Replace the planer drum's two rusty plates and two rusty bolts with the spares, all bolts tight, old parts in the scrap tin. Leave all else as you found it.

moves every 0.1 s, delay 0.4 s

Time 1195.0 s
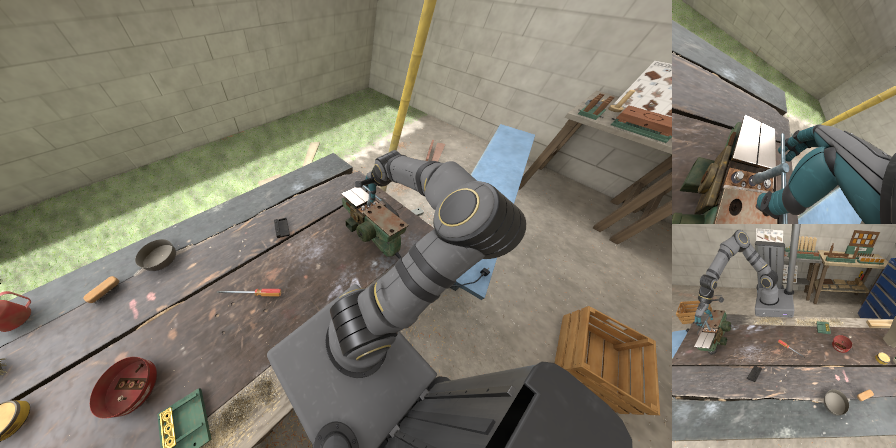C551 R530637396502600496482504598052t512507604i520572605m505572605e549559302 E462552

R498502499499453503500
R498501499499491502500
R500499499499530501500e509486476
R501496499499559500500
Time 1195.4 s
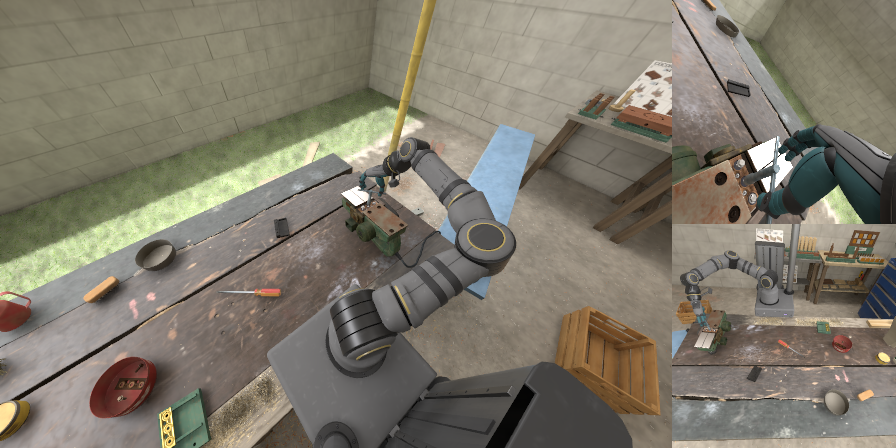C551 R530635398503600500414502550052t512507604i520572605m505572605e567587309 E462552

R501492498500576500500
R500490497501582501500e472416454
R499491496501583501500
R499493496501583501500
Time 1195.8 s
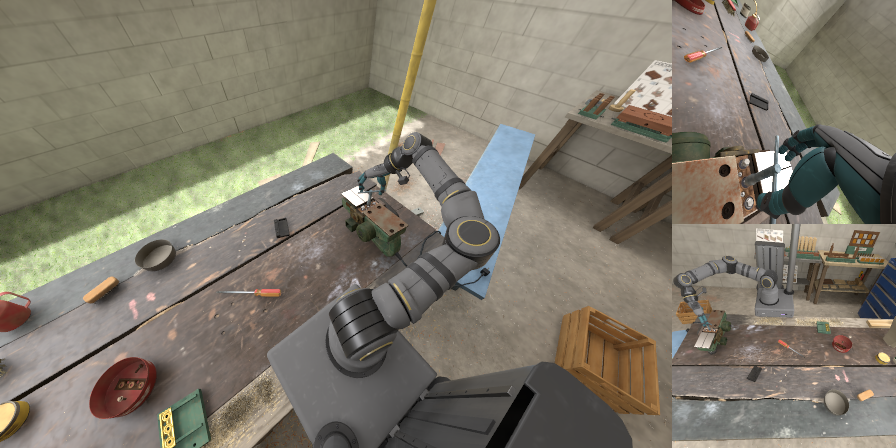C551 R530635398501600500409501541052t512507604i520572605m505572605e566593314 E462552

R499492496501583501500
R500490498503585500500e403448510
R501488499504586499500e430476521
R500488501504587498500e460499533
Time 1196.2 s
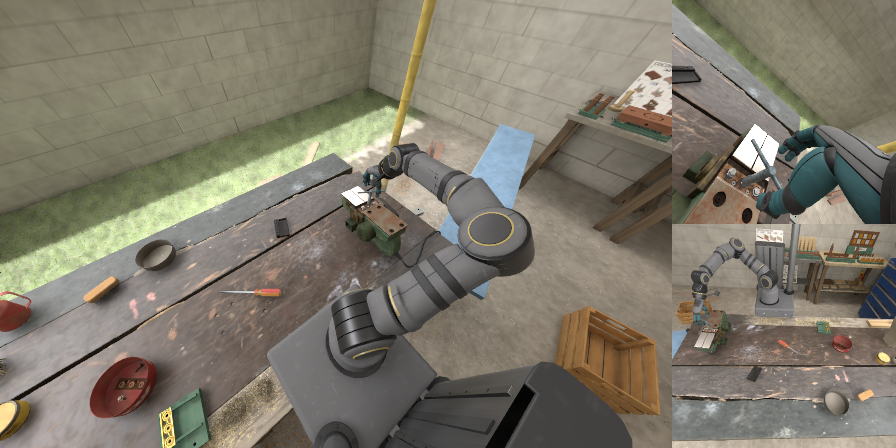C551 R530633397501600498470503595052t512507604i520572605m505572605e561571301 E462552

R500491501503587497500e479515547
R498495501502587497500e487528557
R497498500500587496500e488538563
R496500499499587497500
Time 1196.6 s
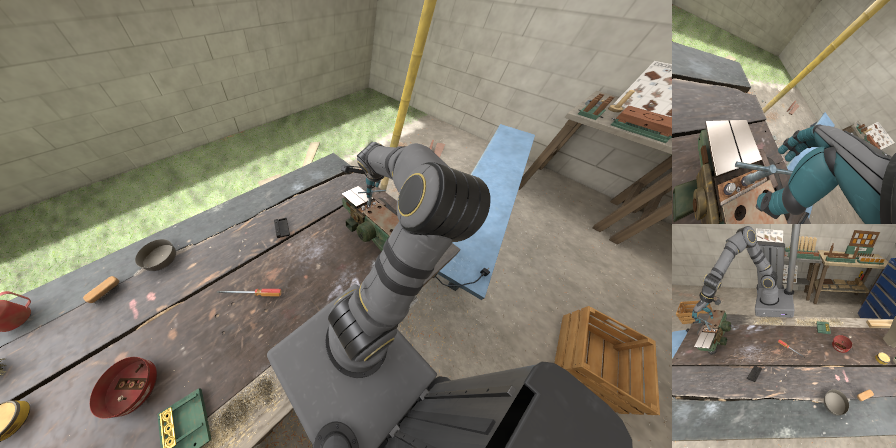C551 R530632396498600497553504585052t512507604i520572605m505572605e534552302 E462552

R495501499498586498500
R495504499498573498500
R495508499498548498500
R497513498498525499500
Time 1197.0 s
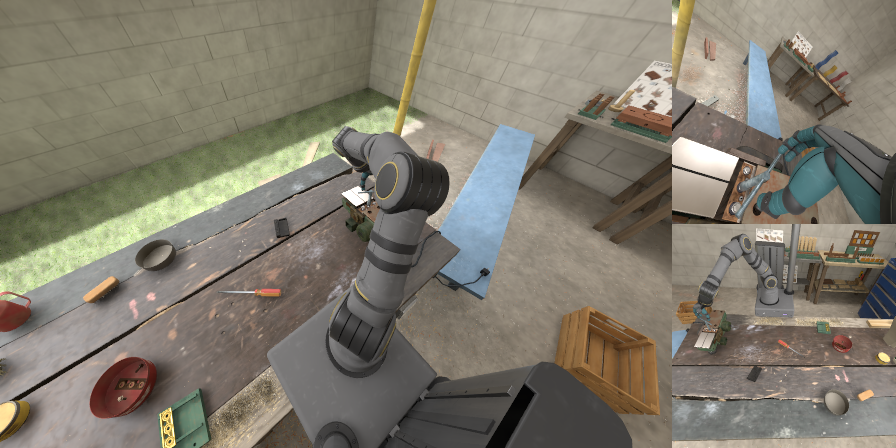C551 R530630397498600501599502511052t512507604i520572605m505572605e528557317 E462552

R498517498e502514510
R499516499
hold
hold
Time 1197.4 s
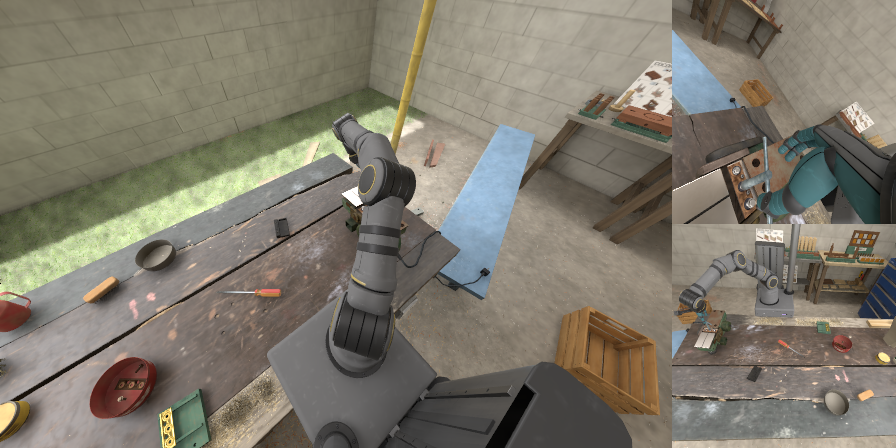C551 R529631396500600501582500443052t512507604i520572605m505572605e523571332 E462552

R500502500
hold
hold
hold
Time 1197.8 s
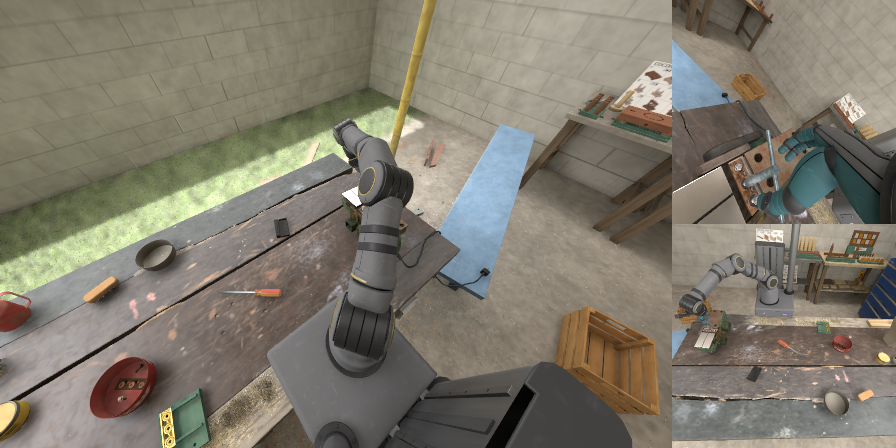C551 R529635396500600500579500439052t512507604i520572605m505572605e524574335 E462552

R500500500500475500500
R501500500500451500500
R502499499500429500500e512453456
R502498499500419500500
R502499499500416499500
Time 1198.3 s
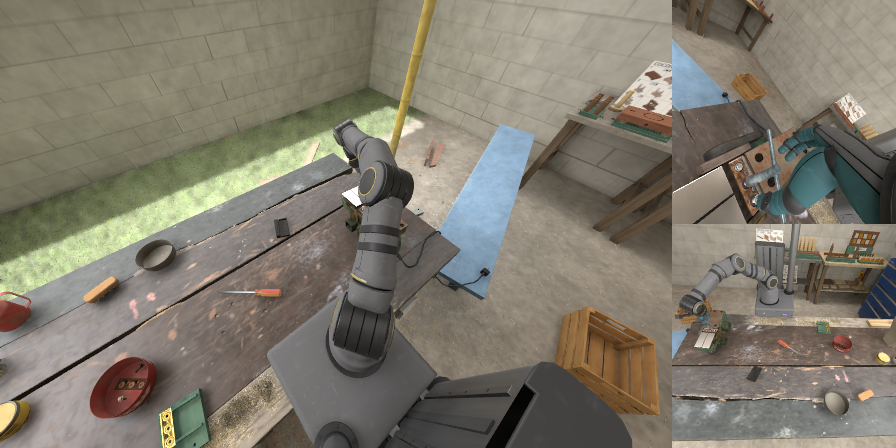C551 R529636396500600500580500439052t512507604i520572605m505572605e524575335 E462552

R501499499500414499500e511461440
R501500499500414499500
R500500499499414500500
R500501500499415500500e533495460
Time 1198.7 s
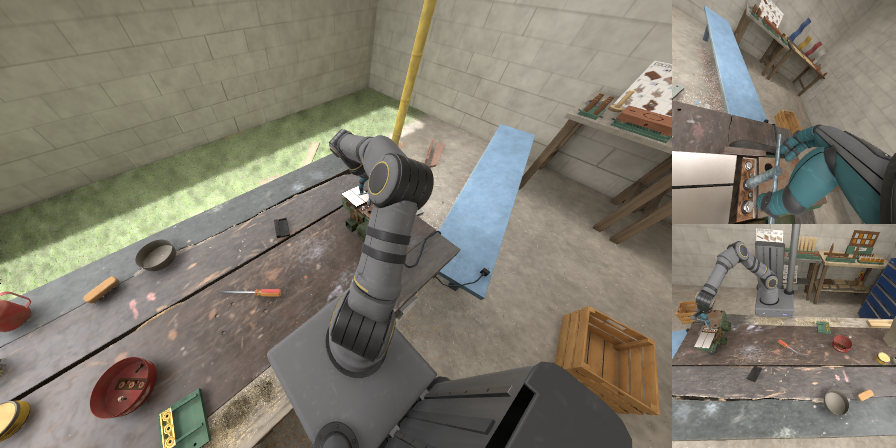C551 R530636397499600500600501504052t512507604i520572605m505572605e527563325 E462552

R500501502500417500500
R501498504502418501500
R502495506503419502500e606578488
R503492506504418503500
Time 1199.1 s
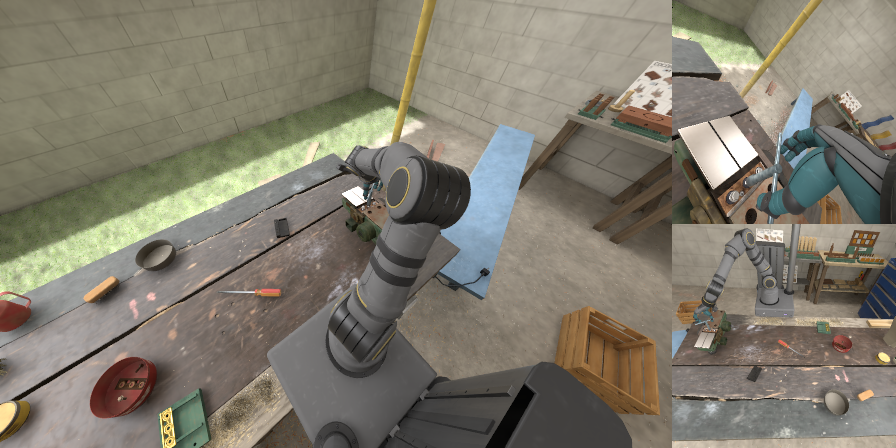C551 R530636396500600498560502580052t512507604i520572605m505572605e530553308 E462552

R504492505503417503500
R503496504502415503500
R500500502500416503500
R498502500499433504500
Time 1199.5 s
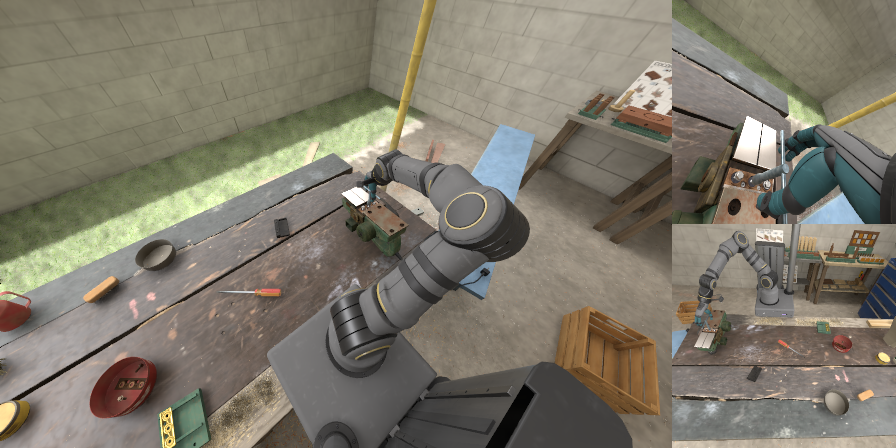C551 R529637397502600496478504597052t512507604i520572605m505572605e551561301 E462552

R498503499499459504500
R499501499499499502500e501506501
R501499499499537501500e511484471
R501495499499564500500
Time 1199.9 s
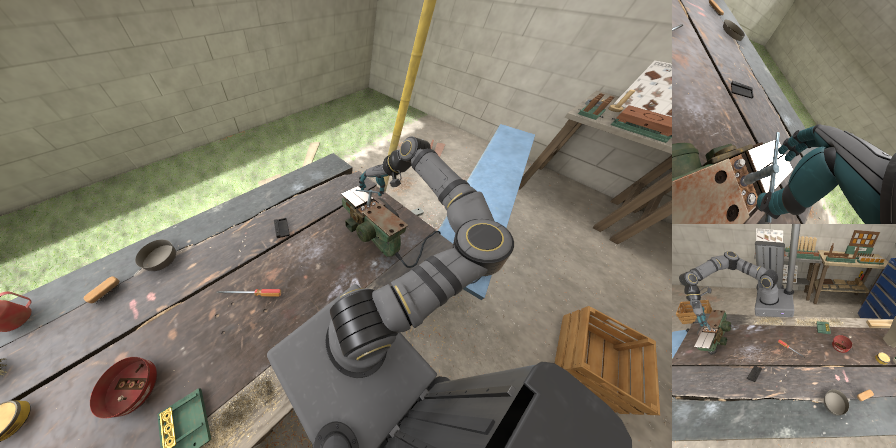C551 R530635398503600501412502547052t512507604i520572605m505572605e567589309 E462552

R501492498500578500500
R500491497501582501500e467412456
R499492496501583501500e435401470
R498493496501583501500e406406487
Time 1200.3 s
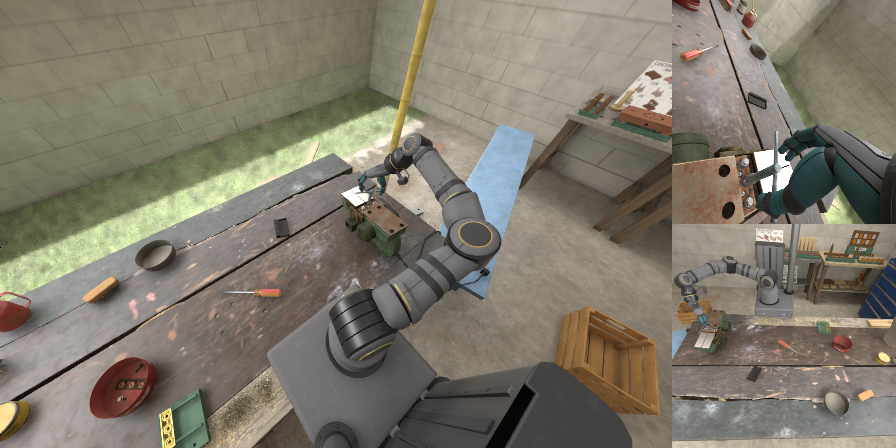C551 R530635398501600500410501544052t512507604i520572605m505572605e567593314 E462552

R499491496502584501500e394424501
R499489498503585500500e407452512
R501488499504586499500e435479524
R500489501504587498500e462502537
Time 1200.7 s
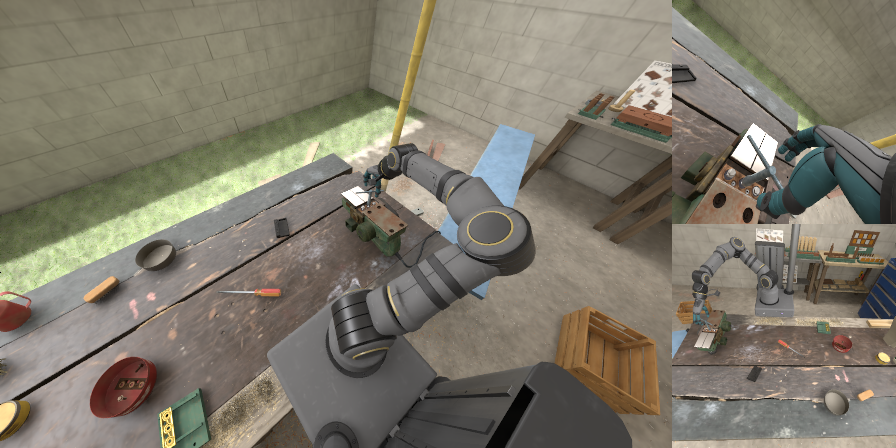C551 R530633397502600498473503596052t512507604i520572605m505572605e561570301 E462552

R500492501503587497500e480518550
R498496501501587497500e487530559
R497499500500587497500e487540564
R496501499499587498500
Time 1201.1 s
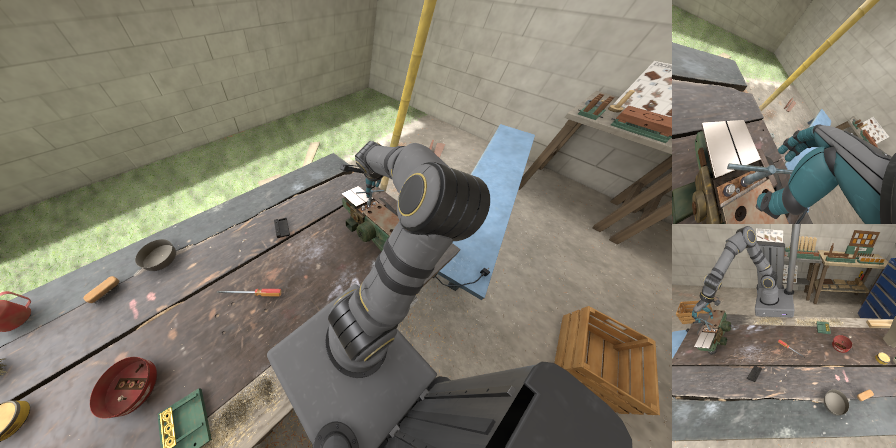C551 R530631396498600497557503582052t512507604i520572605m505572605e534552303 E462552

R495502499498586498500
R495505498498569498500
R495509498497544498500
R497514498498521499500
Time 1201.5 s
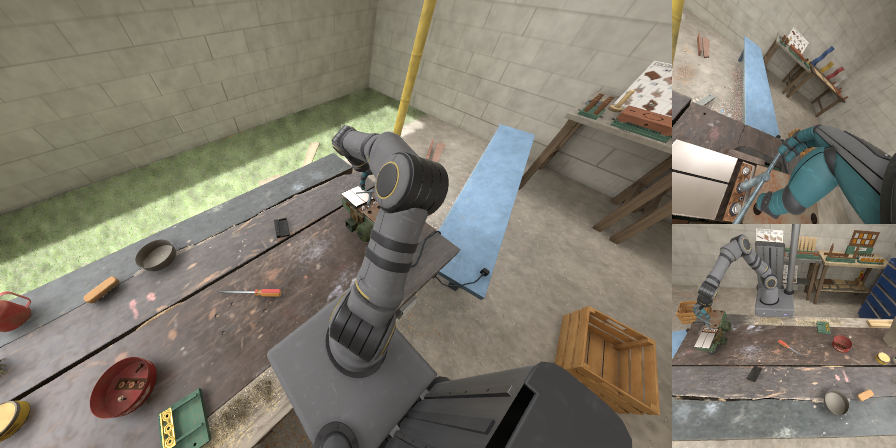C551 R530629397498600501600502507052t512507604i520572605m505572605e528558318 E462552

R498517499499507500500e502512508
R500515499500485500500e507495495
R501510500500459500500e511475478
R502504499500436500500e513459461
